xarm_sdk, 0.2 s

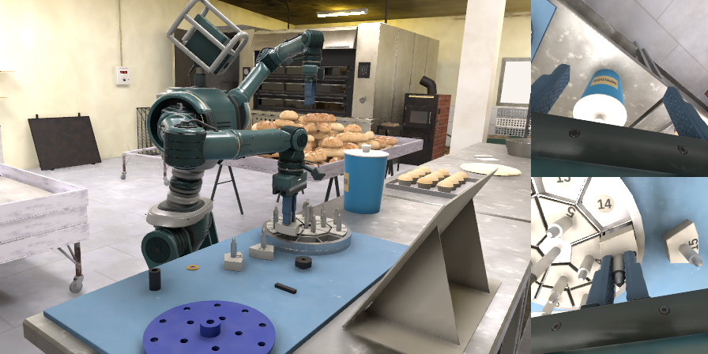R 374 -272 92, 0 0 -100, -27 -96 0, 13. L 356 217 375, 0 0 -100, 0 100 0, 110. Base. Camera 540 -1359 436, -20 96 -21, 98 21 3
right.set_servo_cartesian([374.1, -271.5, 91.6, -179.8, 0.3, -15.4])
right.set_gripper_position(102)
left.set_servo_cartesian([355.6, 217.4, 374.8, -179.9, 0.0, -179.9])
left.set_gripper_position(850)
base.move(0.0, 0.0, 0.0)

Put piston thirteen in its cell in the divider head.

right.set_servo_cartesian([374.3, -272.7, 87.0, -179.6, -0.1, -15.4])
right.set_gripper_position(0)
left.set_servo_cartesian([355.7, 217.5, 374.8, -179.9, 0.0, -179.9])
